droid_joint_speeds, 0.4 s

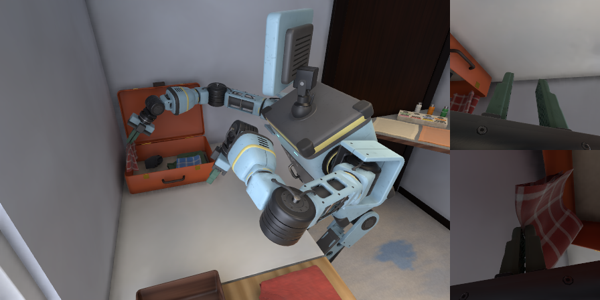R joints 134 42 -105 63 85 -52 -64, 770 -374 234, 67 0 -74, -74 0 -67, 4. L joints 129 29 -80 123 76 -86 67, 467 34 249, 47 -24 -85, 47 88 0, 30. Torso joints 370. Base. Camera 584 747 773, -20 -84 -50, -97 25 -3

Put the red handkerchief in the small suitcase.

[-0.08, 0.05, -0.02, 0.09, -0.13, 0.16, 0.12, 0.95, 0.00, 0.00, 0.00, 0.00, 0.00, 0.00, 0.00, 0.73, 0.000, 0.000, 0.000, 0.000]
